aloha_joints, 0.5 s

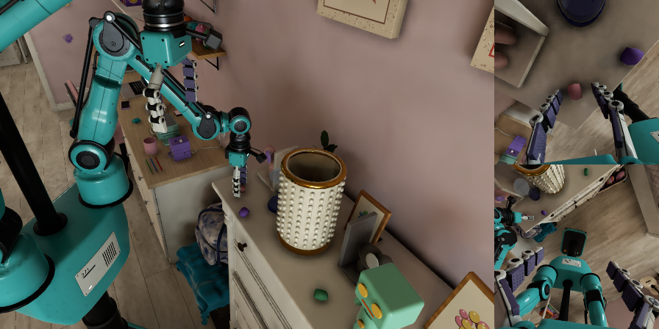R joints -27 10 60 0 90 27, 431 27 474, 0 0 -100, 0 -100 0, 116. L joints 25 24 142 0 90 -24, 436 367 27, 0 0 -100, 3 -100 0, 61. Torso joints 483. Camera 733 -480 779, -25 77 -59, 95 30 0
[0.439, 0.419, 2.481, 0.005, 1.569, -0.412, 0.52, -0.474, 0.179, 1.044, -0.001, 1.570, 0.473, 1.00, 0.483]

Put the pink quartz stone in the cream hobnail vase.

[0.433, 0.425, 2.486, -0.003, 1.570, -0.406, 0.18, -0.474, 0.179, 1.045, -0.001, 1.571, 0.473, 1.00, 0.483]
